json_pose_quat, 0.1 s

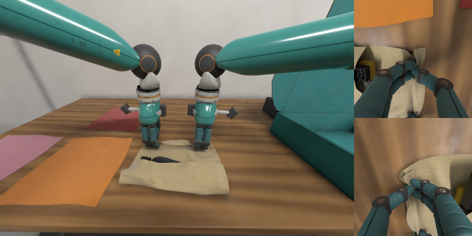R 492 -74 818, 0 1 -100, -99 13 0, 0, tips 0 -6 146, 12 3 146, -12 5 147. L 502 73 818, 4 0 -100, 99 -14 4, 0, tips 0 6 146, 12 -4 147, -12 -5 147. Base. Head 0 28. Camera 199 0 1067, 88 0 -47, 0 -100 0
{"right": {"position": [0.492, -0.074, 0.818], "rotation": [0.003, -0.658, 0.753, 0.003], "gripper": 0.000, "thumb": [0.000, -0.006, 0.146], "index": [0.012, 0.003, 0.146], "middle": [-0.012, 0.005, 0.147]}, "left": {"position": [0.502, 0.073, 0.818], "rotation": [0.014, 0.755, 0.655, 0.018], "gripper": 0.000, "thumb": [0.000, 0.006, 0.146], "index": [0.012, -0.004, 0.147], "middle": [-0.012, -0.005, 0.147]}, "base": [0.000, 0.000, 0.000], "head": [0.001, 0.488]}

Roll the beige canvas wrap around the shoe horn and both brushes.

{"right": {"position": [0.493, -0.074, 0.816], "rotation": [0.002, -0.658, 0.753, 0.003], "thumb": [0.000, 0.019, 0.130], "index": [0.012, -0.015, 0.137], "middle": [-0.012, -0.015, 0.136]}, "left": {"position": [0.501, 0.073, 0.816], "rotation": [0.013, 0.755, 0.655, 0.017], "thumb": [0.000, -0.019, 0.130], "index": [0.012, 0.016, 0.136], "middle": [-0.012, 0.014, 0.136]}}
